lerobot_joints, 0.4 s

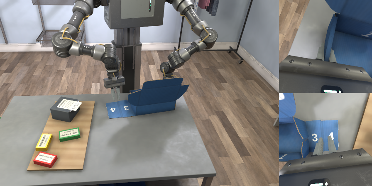R joints 59 37 -90 114 -74 -45 155, 439 -221 91, 28 2 -96, 8 -100 0, 16. L joints 59 20 -108 98 -47 -59 149, 470 118 22, 48 -3 -88, -6 -100 0, 9. Torso joints 799. Base. Camera 1484 -458 876, -77 28 -57, 32 95 4
{"right_j1.pos": 59.1, "right_j2.pos": 37.3, "right_j3.pos": -90.1, "right_j4.pos": 113.9, "right_j5.pos": -74.0, "right_j6.pos": -45.2, "right_j7.pos": 154.8, "right_grip.pos": 15, "left_j1.pos": 59.0, "left_j2.pos": 20.4, "left_j3.pos": -108.5, "left_j4.pos": 98.3, "left_j5.pos": -47.2, "left_j6.pos": -59.3, "left_j7.pos": 149.2, "left_grip.pos": 9, "t1.pos": 799.2, "forward.pos": 0.0, "left.pos": 0.0, "turn_left.pos": 0.0}

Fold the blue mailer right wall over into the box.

{"right_j1.pos": 58.3, "right_j2.pos": 40.9, "right_j3.pos": -91.4, "right_j4.pos": 94.7, "right_j5.pos": -68.4, "right_j6.pos": -25.2, "right_j7.pos": 137.3, "right_grip.pos": 15, "left_j1.pos": 58.8, "left_j2.pos": 20.2, "left_j3.pos": -109.8, "left_j4.pos": 97.5, "left_j5.pos": -44.2, "left_j6.pos": -60.1, "left_j7.pos": 147.8, "left_grip.pos": 7, "t1.pos": 798.2, "forward.pos": 0.0, "left.pos": 0.0, "turn_left.pos": 0.0}
